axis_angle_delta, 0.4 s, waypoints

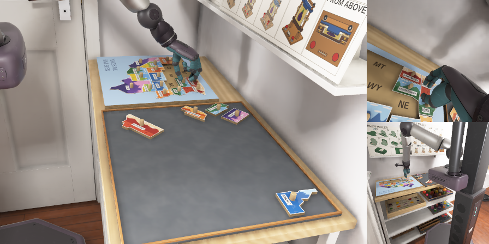R 641 132 53, 5 -3 -100, 94 -34 6, 20, tips 15 29 125, 24 65 126, 6 64 125, -10 42 65, -22 39 58. Base. Camera 165 -879 511, 37 79 -49, 92 -39 6

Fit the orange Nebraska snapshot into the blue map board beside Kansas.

position: -3.0 -11.6 0.1; rotation: 0.02 0.01 1.00 29.6; gripper: 2.0; thumb: 0.0 0.0 0.0; index: 0.0 0.0 0.0; middle: 0.0 0.0 0.0; ring: 0.0 -0.1 0.1; little: 0.1 0.0 0.2
base: 0.0 0.0 0.0
